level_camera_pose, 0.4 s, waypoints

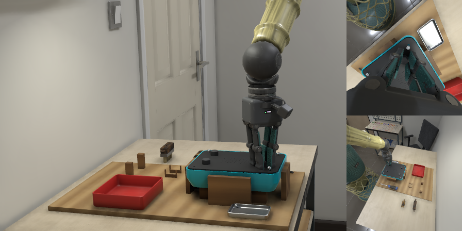R 193 377 1270, 0 100 0, -94 0 -33, 16. Base. Camera 1339, -1 20 98, 100 4 0
R548594568500600500406500467016 B500500500

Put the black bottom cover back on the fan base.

R548594568500600500406500467027
